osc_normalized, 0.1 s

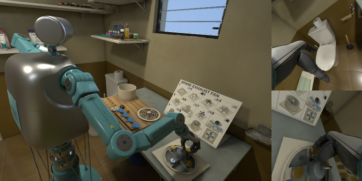R 403 -639 47, -1 0 -100, 62 -78 0, 20, tips 15 30 124, 24 65 125, 6 65 125. L 365 446 157, 0 0 -100, -91 -42 0, 96, tips 15 12 123, 21 -106 124, 4 -106 125. Base. Camera -194 -767 627, 69 59 -42, 66 -75 4

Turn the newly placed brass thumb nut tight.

[0.000, -0.002, 0.000, 0.002, 0.003, -0.210, 0.62, 0.003, 0.013, -0.001, 0.000, 0.000, 0.000, 0.000, 0.000, 0.000, 0.000, 0.000, 0.000, 0.000, 0.000, 0.000, -1.00, 0.000, 0.000, 0.000, 0.000, 0.000, 0.000, 0.000, 0.000, 0.000, 0.000, 0.000, 0.000]
